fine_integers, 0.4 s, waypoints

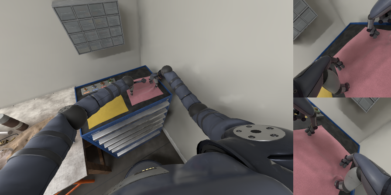R 671 -289 983, 0 0 -100, 98 21 0, 48, tips 15 15 125, 24 78 126, 7 78 126, -10 41 66, -22 39 60. L 659 -91 983, 0 0 -100, -100 10 0, 48, tips 15 -16 124, 24 -78 125, 7 -78 125, -10 -40 66, -22 -39 59. Base. Head -20 52. Camera 121 -26 1577, 58 -21 -79, -34 -94 0
67068,-28936,98276,-19694,-24422,-8,4789,1516,1494,12457,2417,7778,12551,678,7789,12580,-954,4060,6558,-2155,3879,5973,65941,-9135,98328,-21098,23225,50,4762,1494,-1554,12419,2374,-7812,12549,656,-7818,12548,-961,-4038,6590,-2156,-3930,5921,0,0,0,-3490,9063

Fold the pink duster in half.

67051,-29024,97196,-19749,-24410,-16,4797,1526,1487,12458,2414,7784,12548,578,7823,12531,-954,4063,6565,-2139,3874,5975,66057,-9184,97307,-21028,23274,43,4791,1496,-1531,12419,2394,-7769,12543,609,-7868,12589,-960,-3983,6528,-2140,-3929,5924,-15,0,-6,-3487,9063
